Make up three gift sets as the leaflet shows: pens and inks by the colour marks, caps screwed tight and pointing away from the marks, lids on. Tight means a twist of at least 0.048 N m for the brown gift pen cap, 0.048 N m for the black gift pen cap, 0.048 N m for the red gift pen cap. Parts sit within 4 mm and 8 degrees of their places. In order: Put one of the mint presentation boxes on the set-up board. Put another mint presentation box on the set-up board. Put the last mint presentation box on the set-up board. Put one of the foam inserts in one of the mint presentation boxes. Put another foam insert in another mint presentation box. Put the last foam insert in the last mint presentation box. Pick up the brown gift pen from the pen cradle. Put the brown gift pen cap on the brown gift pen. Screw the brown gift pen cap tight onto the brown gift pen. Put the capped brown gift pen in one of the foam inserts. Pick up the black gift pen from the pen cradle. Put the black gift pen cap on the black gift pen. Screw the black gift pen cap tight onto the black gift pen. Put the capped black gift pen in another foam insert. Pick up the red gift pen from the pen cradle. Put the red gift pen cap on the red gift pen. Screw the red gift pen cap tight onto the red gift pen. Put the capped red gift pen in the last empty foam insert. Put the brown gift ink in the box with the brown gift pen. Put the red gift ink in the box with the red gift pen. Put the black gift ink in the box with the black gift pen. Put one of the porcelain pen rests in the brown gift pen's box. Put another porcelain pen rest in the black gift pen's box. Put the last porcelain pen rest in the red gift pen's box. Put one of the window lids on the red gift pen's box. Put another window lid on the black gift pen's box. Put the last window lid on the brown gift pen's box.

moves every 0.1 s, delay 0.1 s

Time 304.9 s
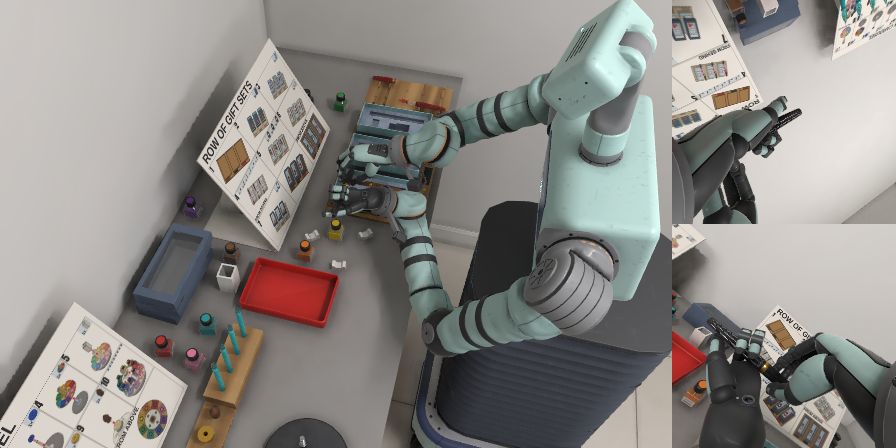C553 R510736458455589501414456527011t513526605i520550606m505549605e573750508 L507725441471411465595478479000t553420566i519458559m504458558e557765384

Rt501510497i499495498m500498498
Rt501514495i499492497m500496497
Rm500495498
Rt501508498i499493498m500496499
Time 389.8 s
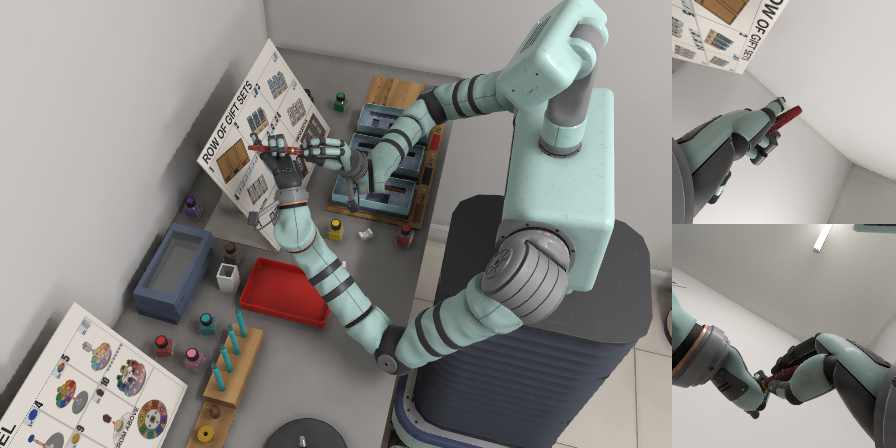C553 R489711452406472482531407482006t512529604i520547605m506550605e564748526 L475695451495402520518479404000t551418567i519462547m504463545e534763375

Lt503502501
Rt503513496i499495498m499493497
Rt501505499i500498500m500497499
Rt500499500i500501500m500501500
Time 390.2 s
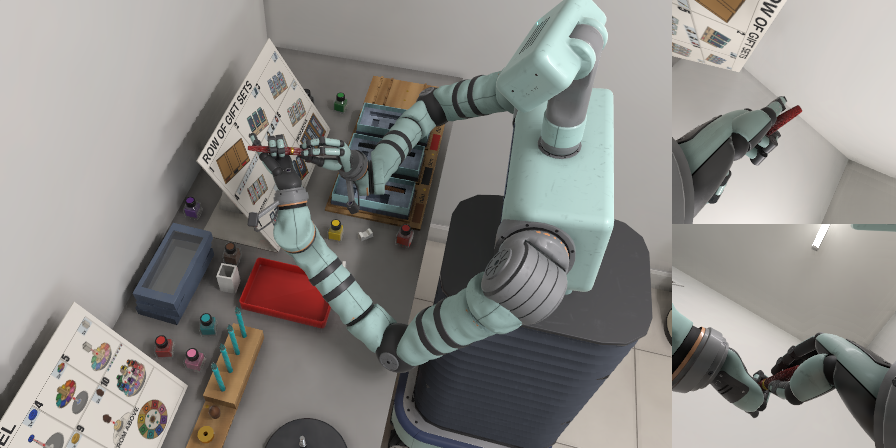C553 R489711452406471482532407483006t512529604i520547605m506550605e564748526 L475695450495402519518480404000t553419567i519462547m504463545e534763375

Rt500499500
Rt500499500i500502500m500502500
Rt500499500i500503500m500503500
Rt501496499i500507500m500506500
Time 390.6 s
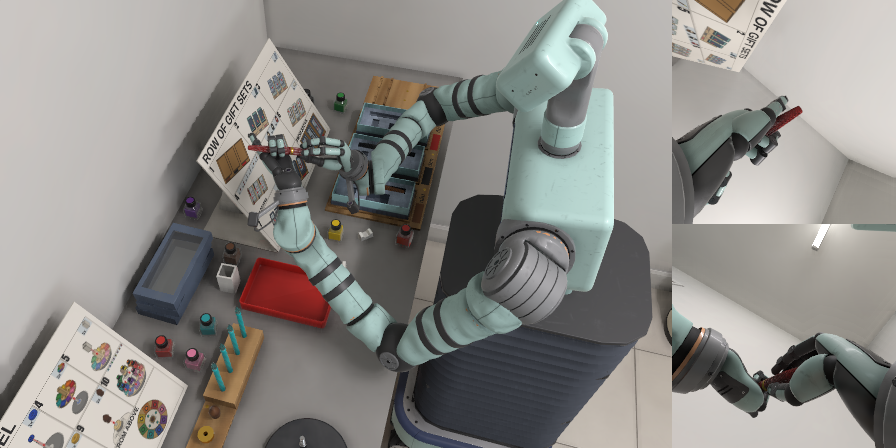C553 R489711452406471482531407483011t511526604i520548605m506551605e564748526 L475695451495402519518480404000t554420567i519462547m504463545e534763376

Rt501489499i500512500m500511500
Rt502488500i500511501
Rt501493501
hold
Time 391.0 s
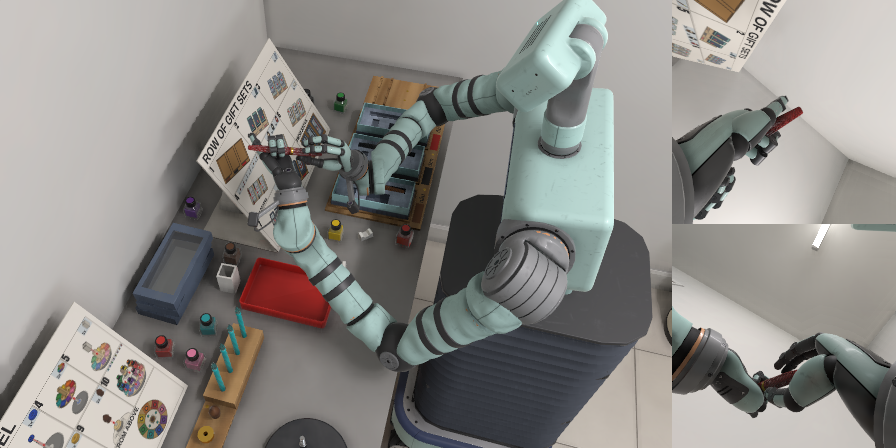C553 R489711452406471482531407483032t513516604i520560605m506561605e564748526 L475695451495402519518481404000t554420567i519462547m504463545e534763376

hold
R501498500501500500500t500501500i500501500
R501498500508502502500 L501499501496499499500
R501499500517505504500 L500499503490497498500
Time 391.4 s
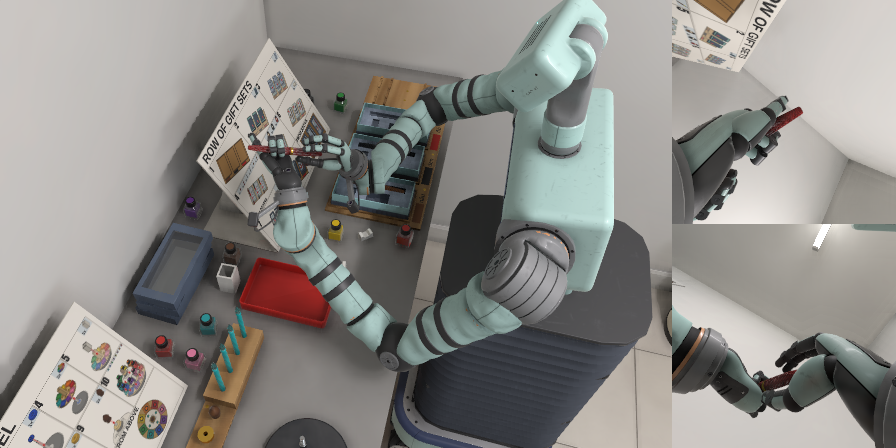C553 R489711452406471482532408477034t513516605i520562606m506563605e564747527 L475695451494402521518478404000t554420567i519462547m504463545e534763374

R501499499528509505500 L500499506481495497500
R501498499538512507500e500472527 L501498508474493495500
R501498499543513509500 L501500509471492495500
R501498500543512508500 L500502508469491495500e446375443
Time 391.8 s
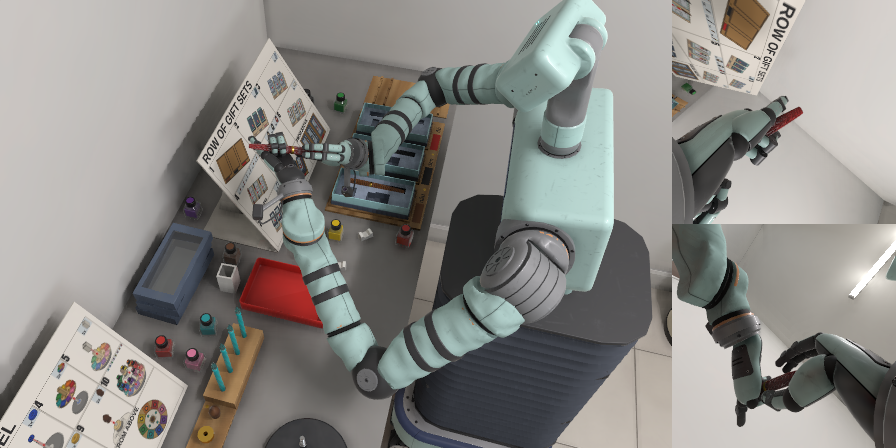C553 R489711452406471483533431436034t513516605i520563606m506563605e564740535 L475696455487413548524451416000t554420567i519462547m504463545e523752358

R502498501535510506500 L497504506468490494500
R503498501525507505500 L495504503469489494500
R502498500514503503500 L495503502474491495500
L497501501481494496500
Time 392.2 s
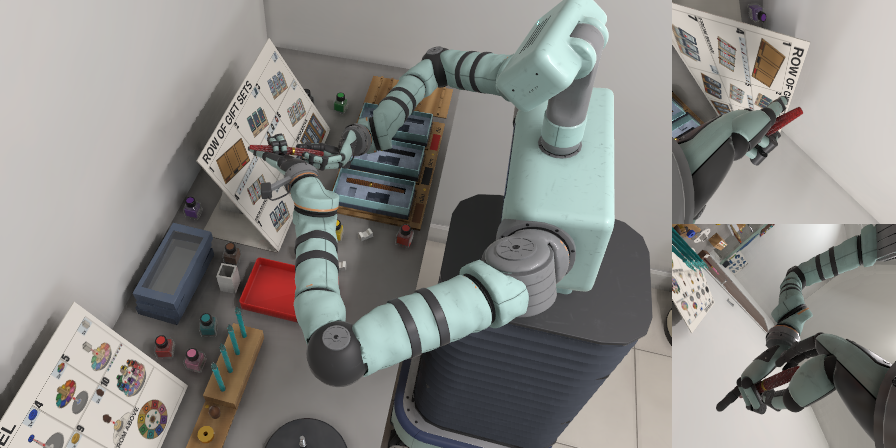C553 R489711452406471483526471408034t513516605i520563606m506563605e566731542 L473699459472442577529419449000t554420567i519462547m504463545e506700343

L499500501490497498500
hold
hold
hold
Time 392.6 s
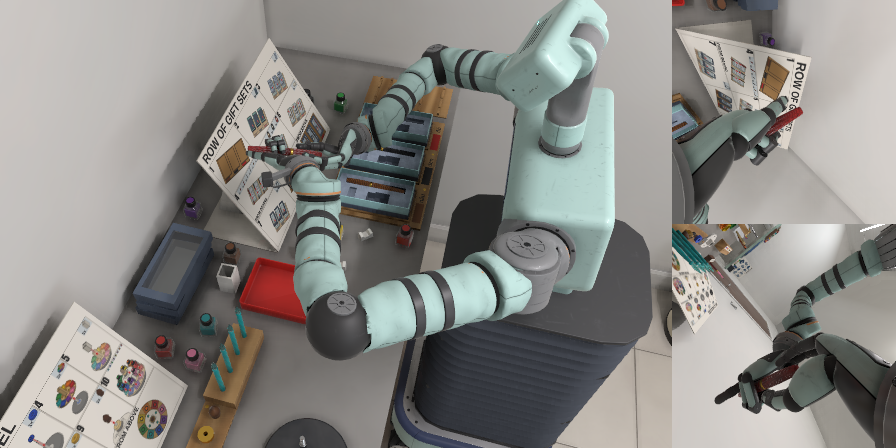C553 R489711452406471482526473407034t513516605i520563606m506563605e566730543 L472700459467453582529413461000t554420567i519462547m504463545e506684345

Rt500502500i500496500m500499501 L502498500499500500500
Rt500505500i500494500m500496501
Ri500494500
Rt500505500i500494500m500494500
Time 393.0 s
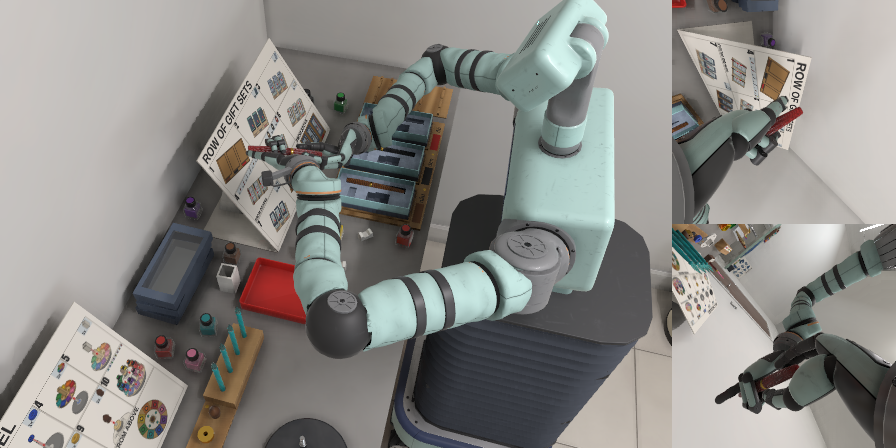C553 R489711452406471482526472408026t513519605i520557606m506560606e566730543 L472700459467453582529412462000t554420567i519462547m504463545e506683345

Rt500504500i500494500m500494500
Rt500504500i500493500m500494500
Rt500504500i500493500m500494500
Rt500504500m500494500
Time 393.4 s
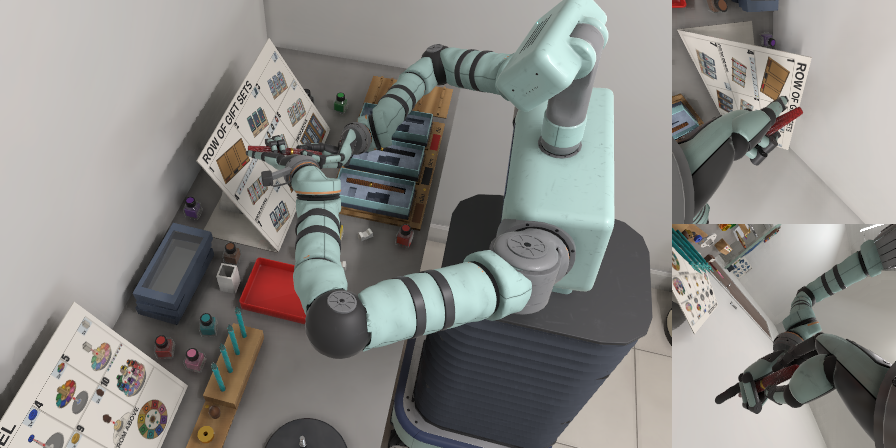C553 R489711452406471482526472408016t513523605i520551606m506554606e566730543 L472700459467454582529412462000t554420567i519462547m504463545e506683345

Rt500505500m500494499
Rt499505500i500498499
Rt500504499i499495499m499498499
Rt501508497i499493497m499497498
R501499500499500500500
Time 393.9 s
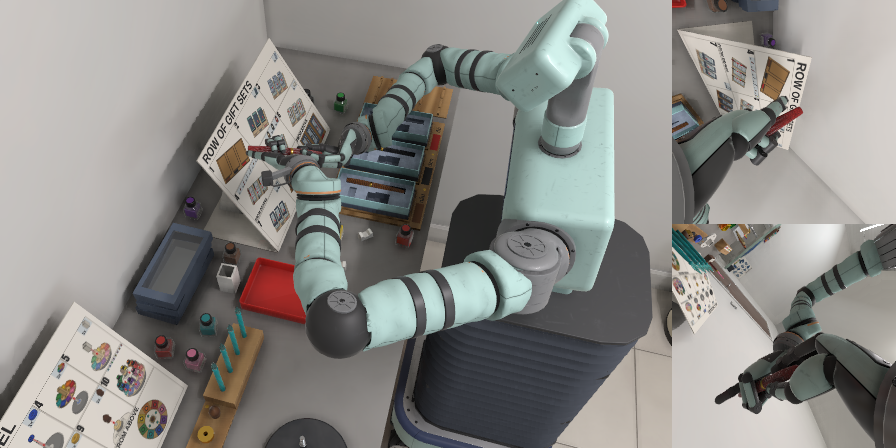C553 R489711452406471482526472408009t513526605i520548606m506548605e566730543 L472700459467454582529412462000t554420567i519462547m504463545e506683345

R501498500488497498500t501509498i498492498m500496499 L502498500501501500500
R501498500475493495500t501511497i498492498e498516490 L502498500502501500500
R501498499465490493500t502512496i498490497m500496499 L501497499504501501500
R501499499459487492500t503514495i497489496m500495498 L501497499505501501500
